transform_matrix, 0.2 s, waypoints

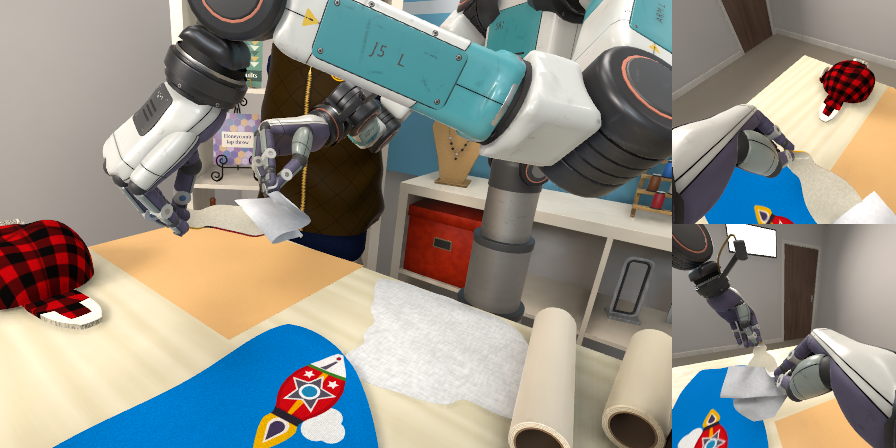R 483 203 993, 16 69 -71, 95 7 29, 0, tips 14 46 122, 21 52 120, 3 50 124, -13 48 120, -28 50 106. L 584 324 992, -12 -46 -88, -91 -31 28, 0, tips 15 -45 122, 22 -55 121, 4 -43 120, -12 -48 120, -27 -50 106. Camera 481 741 1122, -15 -93 -32, -99 14 6
right matrix: -0.250 0.955 0.162 0.483 0.720 0.071 0.690 0.203 0.647 0.289 -0.706 0.993; gripper: 0.000; thumb: 0.014 0.046 0.122; index: 0.021 0.052 0.120; middle: 0.003 0.050 0.124; ring: -0.013 0.048 0.120; little: -0.028 0.050 0.106
left matrix: 0.401 -0.909 -0.117 0.584 -0.833 -0.308 -0.460 0.324 0.382 0.282 -0.880 0.992; gripper: 0.000; thumb: 0.015 -0.045 0.122; index: 0.022 -0.055 0.121; middle: 0.004 -0.043 0.120; ring: -0.012 -0.048 0.120; little: -0.027 -0.050 0.106

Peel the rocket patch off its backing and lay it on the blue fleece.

right matrix: -0.270 0.937 0.222 0.459 0.720 0.044 0.692 0.194 0.639 0.347 -0.687 0.996; thumb: 0.023 0.086 0.091; index: 0.019 0.029 0.109; middle: 0.006 0.034 0.115; little: -0.028 0.051 0.106
left matrix: 0.408 -0.906 -0.113 0.590 -0.829 -0.316 -0.462 0.363 0.383 0.282 -0.880 0.998; thumb: 0.023 -0.086 0.091; index: 0.019 -0.029 0.109; middle: 0.006 -0.035 0.115; ring: -0.012 -0.048 0.119
